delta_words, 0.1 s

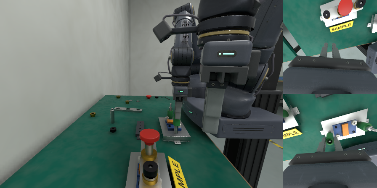R 148 206 510, 0 100 0, 19 0 98, 27. L 115 97 208, 0 100 0, 37 0 93, 15. Base. Camera 314, 0 23 97, 100 -1 0

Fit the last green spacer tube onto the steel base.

R left 1 down 5 close 26 L tipaway 0 B500500500
